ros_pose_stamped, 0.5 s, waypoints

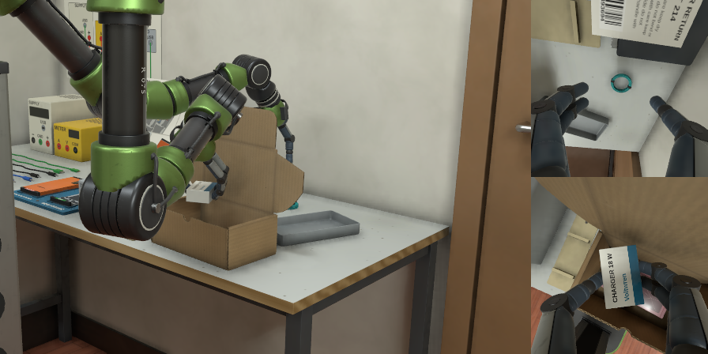R 407 0 116, 40 24 -89, 52 -85 0, 42, tips 0 -27 144, 12 31 146, -12 32 146. L 735 90 113, 2 -15 -99, 99 12 0, 85, tips 0 51 146, 12 -50 147, -12 -50 147. Base. Camera -547 -1088 494, 71 67 -24, 69 -72 3
right_pose: {position: {x: 0.4072, y: 0.0004, z: 0.1163}, orientation: {x: -0.935, y: -0.262, z: -0.231, w: 0.063}}
right_gripper: {position: 0.0416}
right_thumb: {thumb_x: 0.0000, thumb_y: -0.0272, thumb_z: 0.1439}
right_index: {index_x: 0.0115, index_y: 0.0310, index_z: 0.1464}
right_middle: {middle_x: -0.0115, middle_y: 0.0321, middle_z: 0.1457}
left_pose: {position: {x: 0.7347, y: 0.0896, z: 0.1135}, orientation: {x: 0.661, y: 0.747, z: -0.051, w: 0.057}}
left_gripper: {position: 0.0846}
left_thumb: {thumb_x: 0.0000, thumb_y: 0.0515, thumb_z: 0.1455}
left_index: {index_x: 0.0115, index_y: -0.0499, index_z: 0.1468}
left_middle: {middle_x: -0.0115, middle_y: -0.0505, middle_z: 0.1467}
base: {forward: 0.0000, left: 0.0000, turn_left: 0.000}

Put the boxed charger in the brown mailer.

right_pose: {position: {x: 0.4069, y: 0.0008, z: 0.0528}, orientation: {x: -0.935, y: -0.262, z: -0.230, w: 0.063}}
right_gripper: {position: 0.0270}
right_thumb: {thumb_x: 0.0000, thumb_y: 0.0000, thumb_z: 0.1338}
right_index: {index_x: 0.0115, index_y: 0.0001, index_z: 0.1355}
right_middle: {middle_x: -0.0115, middle_y: 0.0145, middle_z: 0.1418}
left_pose: {position: {x: 0.7349, y: 0.0894, z: 0.1133}, orientation: {x: 0.661, y: 0.747, z: -0.051, w: 0.056}}
left_gripper: {position: 0.0851}
left_thumb: {thumb_x: 0.0000, thumb_y: 0.0520, thumb_z: 0.1455}
left_index: {index_x: 0.0115, index_y: -0.0507, index_z: 0.1467}
left_middle: {middle_x: -0.0115, middle_y: -0.0504, middle_z: 0.1465}
base: {forward: 0.0002, left: -0.0002, turn_left: 0.000}
